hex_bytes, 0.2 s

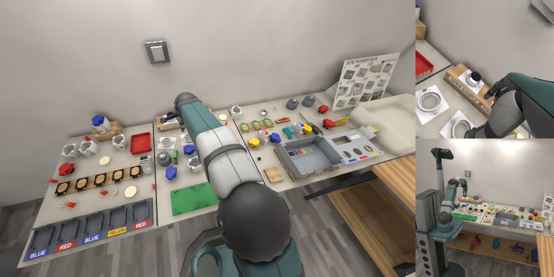R -129 506 446, -6 100 -2, -29 0 96, 45, tips 15 6 125, 15 88 126, 6 44 75. Base. Head 76 55. Camera 665, 0 82 57, 100 0 0

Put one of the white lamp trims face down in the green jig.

7F38048DF800800800881800800800800800800800800800800800800800800
